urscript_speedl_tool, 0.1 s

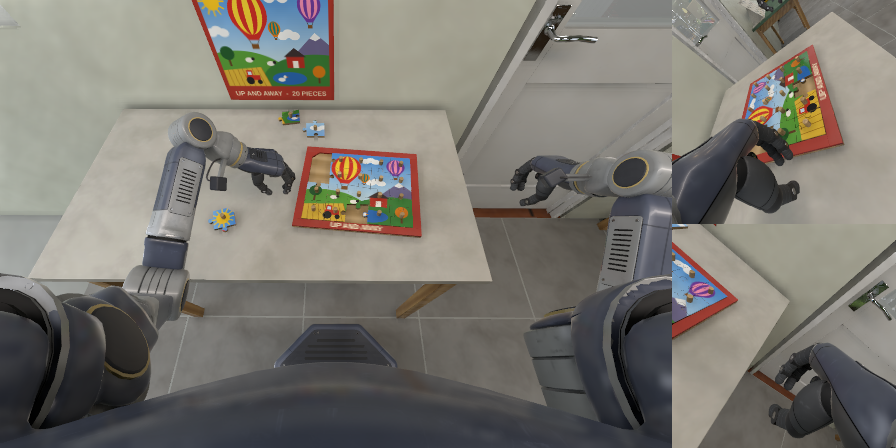R 425 499 344, 0 100 0, 0 0 100, 26, tips 15 27 124, 23 67 125, 6 67 125, -10 40 66, -21 39 60. L -155 566 402, 2 100 1, -97 3 -25, 26, tips 15 -26 124, 24 -67 125, 6 -68 125, -10 -40 66, -21 -39 59. Base. Head 0 62. Camera 636, 0 88 47, 100 0 0

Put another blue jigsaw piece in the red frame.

speedl(in_tool([0.000, 0.000, 0.000, 0.00, 0.00, 0.00]), a=5) # right
rq_move(187) # right
set_thumb([0.000, 0.000, 0.000]) # right
set_index([0.000, 0.000, 0.000]) # right
set_middle([0.000, 0.000, 0.000]) # right
set_ring([0.000, 0.000, 0.000]) # right
set_little([0.000, 0.000, 0.000]) # right
speedl(in_tool([-0.005, 0.241, -0.003, -0.01, 0.02, -0.69]), a=5) # left
rq_move(185) # left
set_thumb([0.000, 0.000, 0.000]) # left
set_index([0.000, 0.000, 0.000]) # left
set_middle([0.000, 0.000, 0.000]) # left
set_ring([0.000, 0.000, 0.000]) # left
set_little([0.000, 0.000, 0.000]) # left
set_base([0.000, 0.000, 0.00])
set_head([0.00, 0.00])
